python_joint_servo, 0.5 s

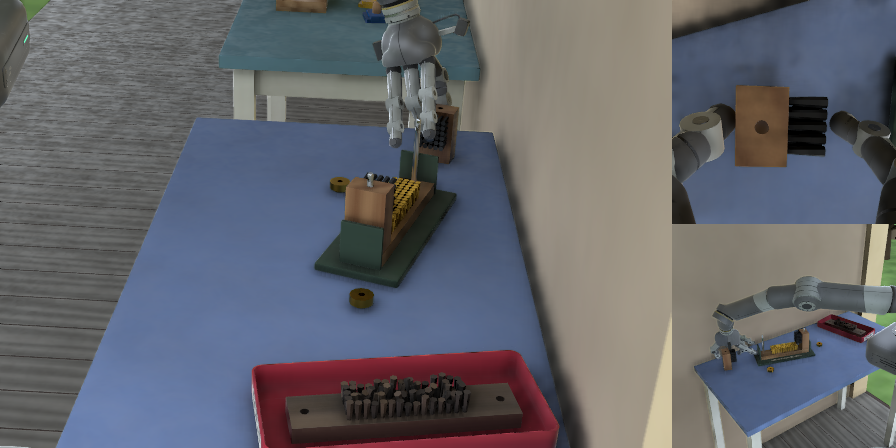R joints -45 79 -35 45 0 59 132, 783 340 78, 34 -20 -92, -46 -89 2, 76, tips 0 -51 176, 30 125 157, 0 49 178, -30 122 159. Torso joints 850. Camera 414 -1291 729, 11 88 -46, 99 -11 4
arm.servo_j([-0.786, 1.381, -0.608, 0.790, 0.005, 1.029, 2.300])
arm.gripper.move(0.076)
arm.move_thumb(0.000, -0.051, 0.176)
arm.move_index(0.030, 0.125, 0.157)
arm.move_middle(0.000, 0.049, 0.178)
arm.move_ring(-0.030, 0.122, 0.159)
torso.move(0.850)

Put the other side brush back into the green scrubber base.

arm.servo_j([-0.789, 1.379, -0.609, 0.794, 0.006, 1.026, 2.302])
arm.gripper.move(0.046)
arm.move_thumb(0.000, -0.037, 0.176)
arm.move_middle(0.000, 0.035, 0.178)
arm.move_ring(-0.030, 0.125, 0.156)
